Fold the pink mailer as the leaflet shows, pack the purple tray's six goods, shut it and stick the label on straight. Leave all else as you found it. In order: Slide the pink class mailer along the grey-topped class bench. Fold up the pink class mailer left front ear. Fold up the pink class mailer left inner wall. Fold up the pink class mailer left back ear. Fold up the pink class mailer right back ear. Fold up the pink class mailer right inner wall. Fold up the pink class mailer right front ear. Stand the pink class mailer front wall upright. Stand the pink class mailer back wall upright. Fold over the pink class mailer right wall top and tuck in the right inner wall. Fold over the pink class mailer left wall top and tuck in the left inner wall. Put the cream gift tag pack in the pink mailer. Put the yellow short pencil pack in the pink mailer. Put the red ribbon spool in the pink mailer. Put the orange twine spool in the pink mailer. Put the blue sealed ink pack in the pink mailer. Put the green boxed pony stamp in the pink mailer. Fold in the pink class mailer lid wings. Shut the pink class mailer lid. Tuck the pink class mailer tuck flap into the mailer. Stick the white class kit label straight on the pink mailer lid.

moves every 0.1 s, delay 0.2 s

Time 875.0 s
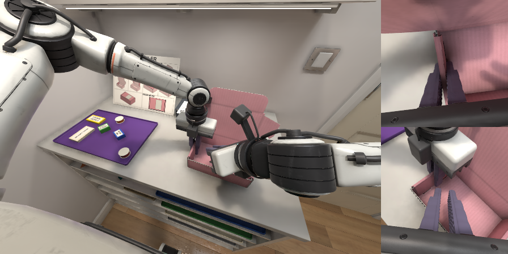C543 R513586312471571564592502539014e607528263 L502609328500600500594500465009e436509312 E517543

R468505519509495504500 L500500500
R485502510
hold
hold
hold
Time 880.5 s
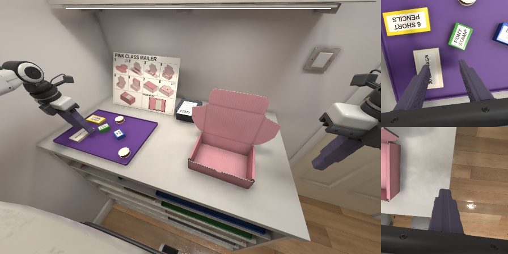C543 R584579294500600500594500466000e626522233 L374602352505599512596499471056e367536268 E517543

hold
L501500501501500501500
hold
L500500500500500500525
L501499500500500500500
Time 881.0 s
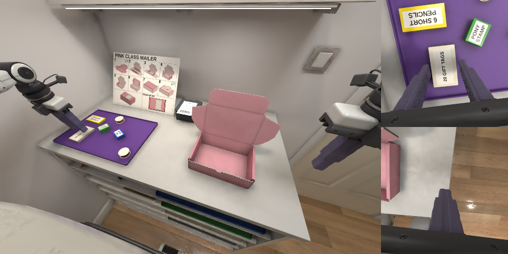C543 R584579294500600500594500466000e626522233 L368602353504599513596500471056e368536269 E517543

hold
hold
hold
hold
L500502500
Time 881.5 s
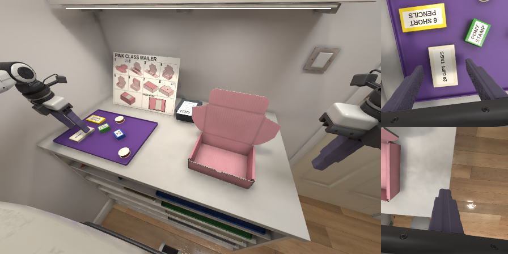C543 R584579295500600500594500466000e626522233 L369602353504599513596500471081e368536269 E517543

L498508500500502500500
L497515500500504500500
L498518500
L499517500
L500509501
L500503500
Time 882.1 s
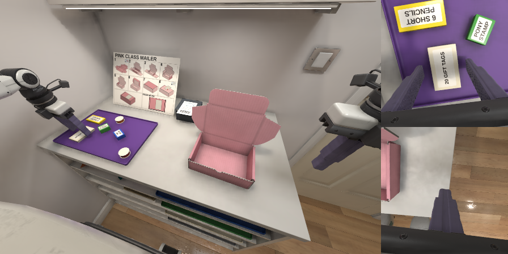C543 R584579294500600500594500466000e626522233 L368608353505599513595500468081e368536269 E517543

hold
hold
L500500500500500500466
hold
hold
hold
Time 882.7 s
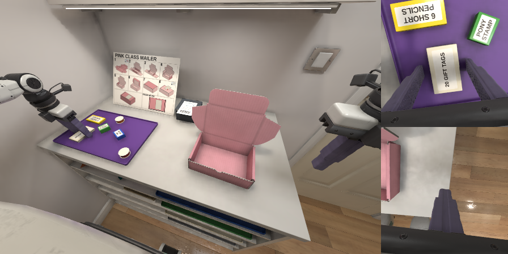C543 R584579294500600500594500466000e626522233 L368610353505599513595500468081e368537269 E517543

hold
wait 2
L500500500500500500492
L502496500
L508476498
L517459496
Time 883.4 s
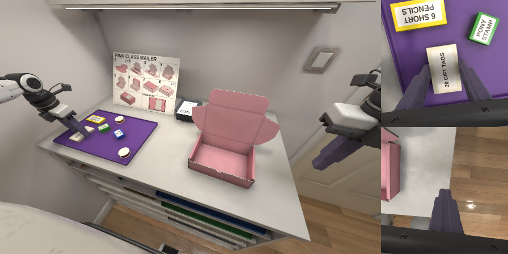C543 R584579294500600500594500466000e626522233 L368610353505599513595500468054e368537269 E517543

L536468491
L553486487499501500500
L560494485
L562496484
L562497484
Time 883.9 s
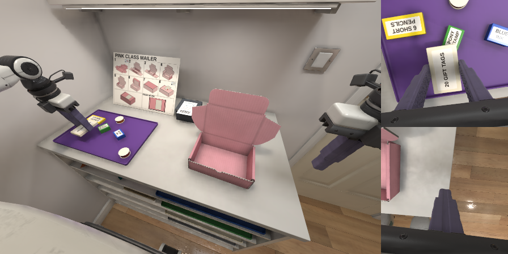C543 R584579295500600500594500466000e626522233 L383597350504599514594501467054e367537267 E517543

L562497484
Re500501500 L563496484e509486518
L562497484499501499500e512482522
L561496485500501499500e516480525
L562497484
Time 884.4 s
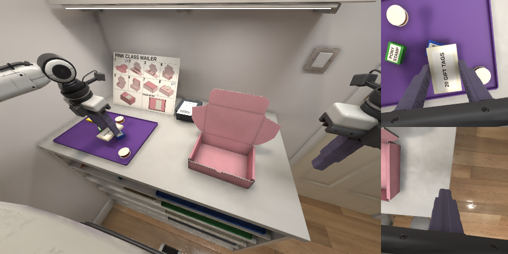C543 R584579295500600500594500466000e626523233 L417595341504599513594501467054e369533273 E517543

L562495485
L562496484
L562496484
L562497485500501499500e543478533
L562497485e546478530
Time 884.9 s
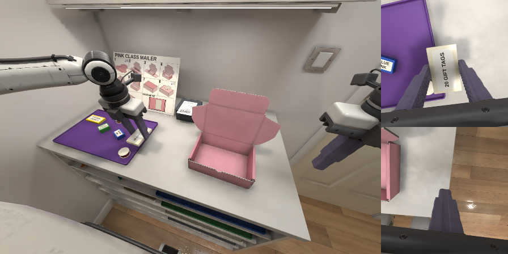C543 R584578295500600500594500466000e626522233 L451592334504599514594501466054e382521289 E517543

L562496485e550482527
L562496484e554485524
L562497485e556488520
L562498486e558491515
L562499487e559494511
